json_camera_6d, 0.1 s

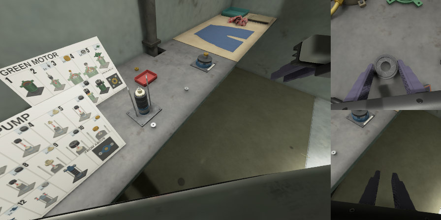R 386 -111 398, 14 6 99, 97 21 -15, 28. L -855 596 174, -50 43 76, 25 -77 59, 57. Base. Camera 528, 0 -61 -79
{"right": {"position": [0.386, -0.111, 0.398], "rotation": [0.214, -0.976, 0.032, 0.966, 0.207, -0.152], "gripper": 0.028}, "left": {"position": [-0.855, 0.596, 0.174], "rotation": [-0.832, -0.482, -0.274, 0.248, -0.765, 0.594], "gripper": 0.057}, "base": [0.000, 0.000, 0.000]}

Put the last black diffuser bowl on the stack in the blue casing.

{"right": {"position": [0.386, -0.111, 0.398], "rotation": [0.214, -0.976, 0.032, 0.966, 0.207, -0.152], "gripper": 0.028}, "left": {"position": [-0.855, 0.593, 0.170], "rotation": [-0.832, -0.482, -0.274, 0.248, -0.765, 0.594], "gripper": 0.047}, "base": [0.000, 0.000, 0.000]}
